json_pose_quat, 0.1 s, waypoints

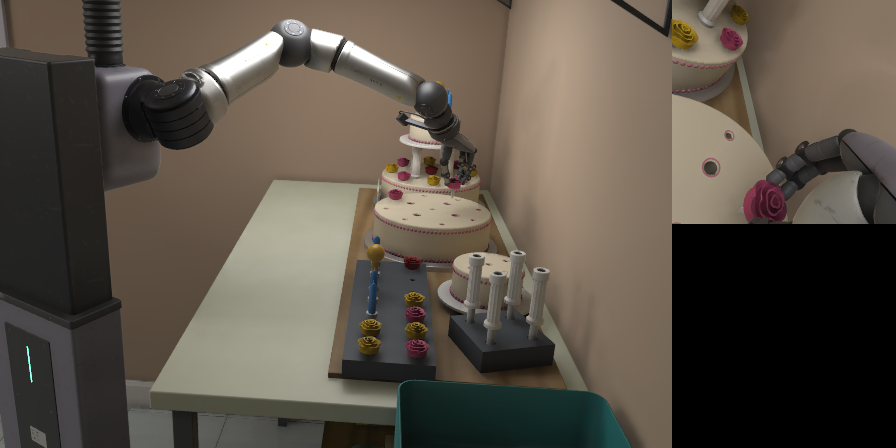R 544 -487 166, -1 0 -100, 91 -40 -1, 24, tips 13 21 104, 20 58 105, 5 57 105, -8 36 47. Base. Camera -799 -1044 547, 80 51 -32, 54 -84 3
{"arm": {"position": [0.544, -0.487, 0.166], "rotation": [0.003, -0.838, -0.546, 0.005], "gripper": 0.024, "thumb": [0.013, 0.021, 0.104], "index": [0.020, 0.058, 0.105], "middle": [0.005, 0.057, 0.105], "ring": [-0.008, 0.036, 0.047]}, "base": [0.000, 0.000, 0.000]}

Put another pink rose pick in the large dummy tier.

{"arm": {"position": [0.621, -0.468, 0.154], "rotation": [0.001, -0.835, -0.551, 0.001], "gripper": 0.010, "thumb": [0.015, 0.042, 0.098], "index": [0.019, 0.047, 0.102], "middle": [0.005, 0.047, 0.102], "ring": [-0.008, 0.035, 0.048]}, "base": [0.000, 0.000, 0.001]}
